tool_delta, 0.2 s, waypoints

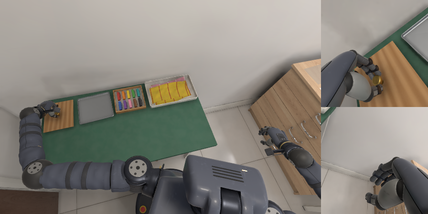R 552 813 268, 1 99 17, 5 -17 98, 25, tips 15 27 125, 21 67 125, 4 67 125, -12 67 121, -28 69 109. L -571 888 425, 0 100 0, 25 0 -97, 16, tips 15 -30 124, 25 -61 126, 6 -61 125, -9 -40 61, -21 -40 55. Base. Camera 924, 3 88 47, 100 -3 0

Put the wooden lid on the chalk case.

R500500500500500500501t500499499i500500500m500500500r500500500l500500500 L500500500500500500485t502481494i497511496m500508497r500500497l500500498 B500500500
